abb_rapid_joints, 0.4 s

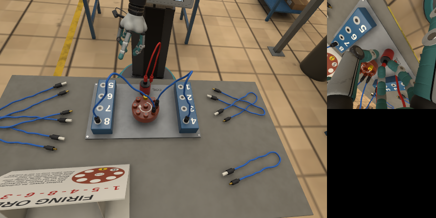R joints 7 12 136 -19 15 -84, 492 -73 1001, 30 -12 -95, -6 99 -14, 27, tips 0 -21 146, 113 -37 129, 13 17 147, -13 18 147, -113 -37 129. Torso joints 755. Base. Camera 1128 21 1537, -54 9 -84, -2 99 12
MoveAbsJ [6.9,11.6,135.9,-19.0,15.0,-83.8], vmax, fine, tool0;
g_MoveTo 27.1;
Set_thumb [0.0,-21.5,146.4];
Set_index [113.2,-36.9,128.8];
Set_middle [12.6,17.4,146.8];
Set_ring [-12.5,17.6,147.0];
Set_little [-112.6,-36.9,129.3];
Set_torso [755.0];
Set_base [0.0,0.0,0.0];

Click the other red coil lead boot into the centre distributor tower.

MoveAbsJ [8.5,16.7,125.0,-2.0,36.5,-84.1], vmax, fine, tool0;
g_MoveTo 26.4;
Set_thumb [0.0,-21.9,145.5];
Set_index [112.5,-37.0,129.5];
Set_middle [12.7,16.7,146.0];
Set_ring [-12.4,17.6,147.0];
Set_little [-112.8,-36.9,129.2];
Set_base [-0.1,0.0,0.0];
